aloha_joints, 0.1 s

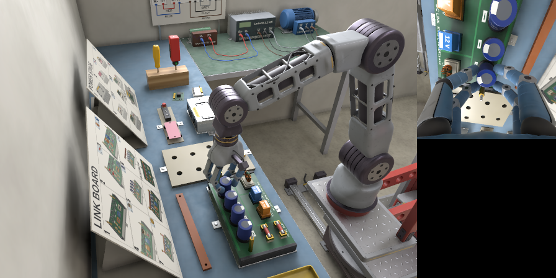R joints -1 13 98 0 69 -14, 813 8 72, 0 0 -100, 97 25 0, 25, tips 18 -20 147, 18 20 147, -18 20 147, -18 -20 147. Torso joints 148. Base. Camera 1037 591 715, -23 -75 -62, -96 29 0
[-0.017, 0.224, 1.718, -0.002, 1.199, -0.238, 0.19, 0.018, -0.020, 0.147, 0.018, 0.020, 0.147, -0.018, 0.020, 0.147, -0.018, -0.020, 0.147, 0.148, 0.000, 0.000, 0.000]

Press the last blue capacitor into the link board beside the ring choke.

[-0.017, 0.224, 1.718, -0.002, 1.198, -0.237, 0.17, 0.018, -0.020, 0.147, 0.018, 0.019, 0.146, -0.018, 0.015, 0.147, -0.018, -0.015, 0.147, 0.148, 0.000, 0.000, 0.000]
